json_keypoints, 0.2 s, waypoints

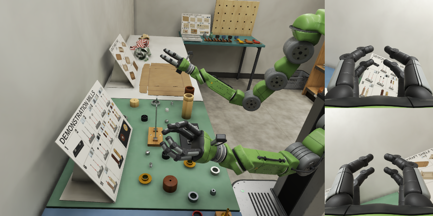R 711 -355 1105, 88 -10 47, 8 -93 -35, 23, tips 18 -19 147, 18 20 147, -18 20 147, -18 -19 147. L 720 340 1089, 92 5 39, -11 -93 36, 23, tips 18 19 146, 18 -20 146, -18 -20 146, -18 19 146. Base. Camera 764 823 1480, -4 -85 -52, -100 2 5
{"right": {"points": [605.1, -343.2, 1049.4, 708.9, -335.2, 1112.9, 712.4, -375.4, 1097.7], "thumb": [18.4, -19.4, 146.8], "index": [18.4, 19.7, 146.6], "middle": [-18.4, 19.7, 146.6], "ring": [-18.4, -19.4, 146.6]}, "left": {"points": [609.4, 334.0, 1042.3, 717.4, 319.7, 1097.1, 721.9, 359.4, 1081.9], "thumb": [18.4, 19.3, 146.5], "index": [18.4, -19.6, 146.3], "middle": [-18.4, -19.6, 146.3], "ring": [-18.4, 19.1, 146.2]}, "base": [0.0, 0.0, 0.000]}

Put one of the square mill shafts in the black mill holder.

{"right": {"points": [599.8, -278.5, 1043.5, 709.1, -250.6, 1089.7, 715.9, -291.5, 1078.4], "thumb": [18.4, -19.3, 147.0], "index": [18.4, 19.9, 146.7], "middle": [-18.4, 19.9, 146.7], "ring": [-18.4, -19.6, 146.7]}, "left": {"points": [587.1, 318.0, 1051.3, 702.1, 287.1, 1077.0, 707.5, 327.5, 1066.7], "index": [18.4, -19.7, 146.8], "middle": [-18.4, -19.7, 146.8], "ring": [-18.4, 19.7, 146.8]}, "base": [0.0, 0.3, 0.000]}
